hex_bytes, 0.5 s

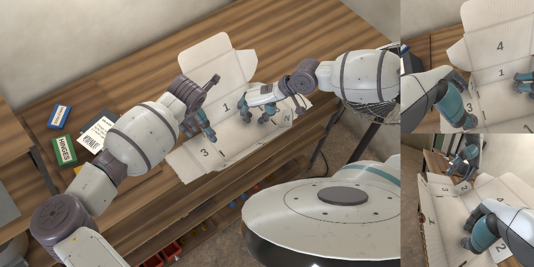R 245 1275 894, 0 100 0, -98 0 20, 20, tips 21 38 153, 29 79 154, 6 78 154. L 69 1224 798, 50 84 -20, 61 -50 -61, 74, tips 22 -10 153, 30 -104 155, 6 -106 154. Base. Camera 2158, 4 84 54, 100 -5 0

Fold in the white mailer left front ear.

800800800800800800D2580080080080D7FF80280080080064AA4B7C8D2A6479F46018008008007FE7F17FE800800800800800800
